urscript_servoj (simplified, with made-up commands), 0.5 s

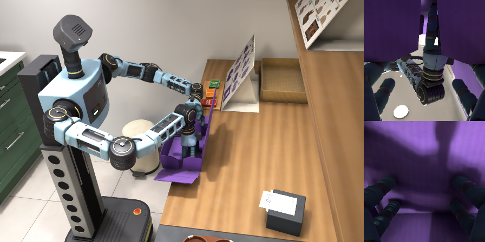R joints 75 19 -79 81 -109 91 151, 523 -51 879, 8 0 -100, 1 100 0, 68, tips 18 -43 131, 19 42 131, -19 42 131, -19 -42 131. L joints 43 50 -53 86 -32 63 -3, 489 94 963, -2 -100 -9, 100 -2 1, 96, tips 18 62 130, 19 -50 133, -19 -49 134, -19 47 134. Torso joints 662. Base. Camera 736 -1126 1838, -18 80 -58, 98 18 -6
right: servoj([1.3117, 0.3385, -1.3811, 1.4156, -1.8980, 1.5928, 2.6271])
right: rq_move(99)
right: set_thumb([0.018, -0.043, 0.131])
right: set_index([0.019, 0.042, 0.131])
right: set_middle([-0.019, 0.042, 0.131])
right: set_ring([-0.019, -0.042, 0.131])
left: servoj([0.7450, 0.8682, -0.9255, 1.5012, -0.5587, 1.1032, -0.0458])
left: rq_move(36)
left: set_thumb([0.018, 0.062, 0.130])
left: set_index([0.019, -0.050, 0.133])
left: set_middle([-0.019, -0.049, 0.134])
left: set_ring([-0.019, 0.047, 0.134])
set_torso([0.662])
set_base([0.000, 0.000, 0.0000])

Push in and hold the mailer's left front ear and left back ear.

right: servoj([1.2974, 0.3430, -1.3917, 1.4177, -1.9155, 1.5710, 2.6360])
right: rq_move(108)
right: set_thumb([0.019, -0.041, 0.131])
right: set_index([0.019, 0.041, 0.132])
right: set_middle([-0.019, 0.043, 0.131])
left: servoj([0.7417, 0.8664, -0.9191, 1.4768, -0.5520, 1.1246, -0.0640])
left: rq_move(148)
left: set_thumb([0.018, 0.039, 0.132])
left: set_index([0.019, -0.032, 0.132])
left: set_middle([-0.019, -0.032, 0.132])
left: set_ring([-0.019, 0.032, 0.132])
set_base([0.000, 0.000, -0.0001])
